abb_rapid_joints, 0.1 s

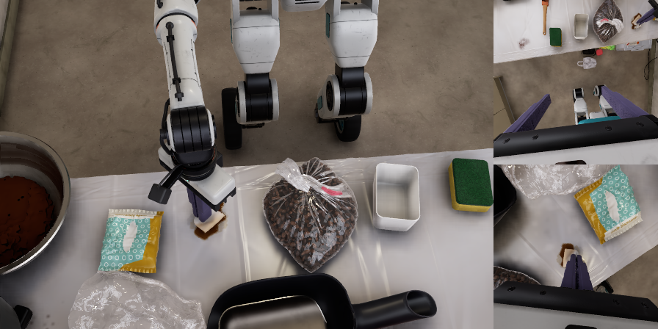R joints 70 13 -39 27 40 -91 52, 643 -285 15, 0 0 -100, -74 -67 0, 3. L joints 136 31 -101 94 -50 100 -117, 392 126 370, 0 0 -100, 0 -100 0, 128. Torso joints 306. Camera 1117 -248 958, -51 5 -86, 8 100 0
T_ROB_R: MoveAbsJ [70.4,12.7,-38.9,27.1,40.5,-91.3,52.4], vmax, fine, tool0;
T_ROB_R: g_MoveTo 2.8;
T_ROB_L: MoveAbsJ [135.5,30.6,-101.3,94.4,-50.3,99.8,-116.7], vmax, fine, tool0;
T_ROB_L: g_MoveTo 128.0;
Set_torso [305.5];

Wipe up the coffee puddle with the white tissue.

T_ROB_R: MoveAbsJ [70.8,12.7,-38.8,26.2,40.2,-89.9,51.7], vmax, fine, tool0;
T_ROB_R: g_MoveTo 5.6;
T_ROB_L: MoveAbsJ [135.5,30.5,-101.3,94.4,-50.3,99.8,-116.6], vmax, fine, tool0;
